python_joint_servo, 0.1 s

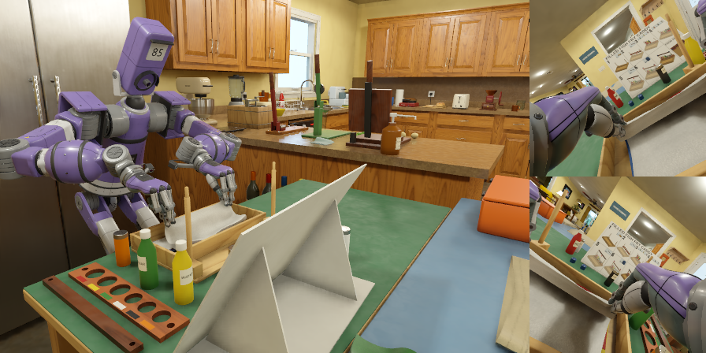R joints 98 63 -70 107 26 -49 62, 649 -269 89, 44 0 -90, 90 1 44, 0, tips 14 41 126, 25 49 125, 7 51 127, -10 43 56. L joints 102 11 -77 92 9 -83 76, 650 -59 83, 43 0 -90, -90 -1 -43, 0, tips 15 -41 126, 24 -50 126, 8 -49 127, -10 -43 56. Torso joints 321. Base. Camera 1345 -764 424, -60 76 -26, 79 62 1
right.servo_j([1.710, 1.101, -1.219, 1.876, 0.461, -0.854, 1.090])
right.gripper.move(0.000)
right.move_thumb(0.014, 0.041, 0.126)
right.move_index(0.025, 0.049, 0.125)
right.move_middle(0.007, 0.051, 0.127)
right.move_ring(-0.010, 0.043, 0.056)
left.servo_j([1.787, 0.199, -1.336, 1.603, 0.151, -1.442, 1.327])
left.gripper.move(0.000)
left.move_thumb(0.015, -0.041, 0.126)
left.move_index(0.024, -0.050, 0.126)
left.move_middle(0.008, -0.049, 0.127)
left.move_ring(-0.010, -0.043, 0.056)
torso.move(0.321)
base.move(0.000, 0.000, 0.000)

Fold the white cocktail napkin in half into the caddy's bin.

right.servo_j([1.706, 1.102, -1.226, 1.877, 0.480, -0.864, 1.076])
right.move_thumb(0.016, 0.058, 0.120)
right.move_index(0.022, 0.042, 0.122)
right.move_middle(0.006, 0.042, 0.122)
right.move_ring(-0.010, 0.042, 0.056)
left.servo_j([1.779, 0.199, -1.332, 1.605, 0.169, -1.451, 1.318])
left.move_thumb(0.016, -0.058, 0.120)
left.move_index(0.022, -0.042, 0.122)
left.move_middle(0.006, -0.040, 0.122)
